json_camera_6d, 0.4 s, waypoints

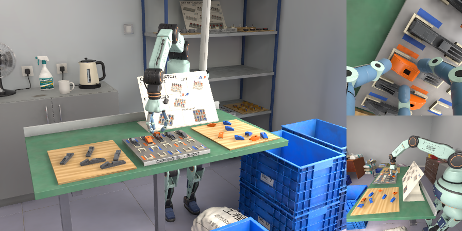R -82 63 1658, 3 96 28, 44 24 -87, 41, tips 0 -29 147, 25 15 147, -25 14 146. Base. Camera 603, -1 -96 -29
{"arm": {"position": [-0.082, 0.063, 1.658], "rotation": [0.899, -0.147, 0.413, 0.438, 0.242, -0.866], "gripper": 0.041, "thumb": [0.000, -0.029, 0.147], "index": [0.025, 0.015, 0.147], "middle": [-0.025, 0.014, 0.146]}, "base": [0.000, 0.000, 0.000]}

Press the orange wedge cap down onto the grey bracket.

{"arm": {"position": [-0.071, 0.072, 1.636], "rotation": [0.907, -0.122, 0.404, 0.422, 0.253, -0.871], "gripper": 0.041, "thumb": [0.000, -0.028, 0.147], "index": [0.025, 0.015, 0.147], "middle": [-0.024, 0.014, 0.146]}, "base": [-0.001, 0.000, 0.000]}
